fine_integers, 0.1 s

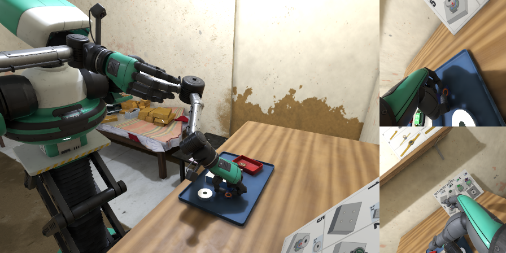R 450 116 399, 43 83 -35, 88 -48 -6, 96, tips 15 -12 123, 21 106 124, 4 106 125, -13 107 122, -28 104 102. L 541 272 6, -8 23 -97, -90 -43 -3, 8, tips 17 -29 106, 18 -61 106, 6 -44 67, -10 -42 60, -21 -40 54. Base. Camera 851 -250 502, -62 68 -39, 75 66 -3
45012,11587,39887,-18879,-10670,-12574,9600,1493,-1203,12307,2112,10563,12425,394,10631,12533,-1255,10667,12163,-2815,10435,10224,54129,27219,605,-25138,15816,2913,789,1730,-2941,10550,1835,-6095,10637,640,-4366,6688,-1003,-4181,5950,-2121,-4048,5400,0,0,0

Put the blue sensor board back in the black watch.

44994,11581,39901,-18875,-10672,-12581,9600,1492,-1200,12307,2112,10562,12425,393,10631,12533,-1256,10666,12164,-2815,10434,10224,54144,27224,1206,-25142,15808,2904,549,1731,-3146,10607,1833,-5901,10740,640,-4366,7088,-1007,-4098,6289,-2098,-3996,5714,10,5,0
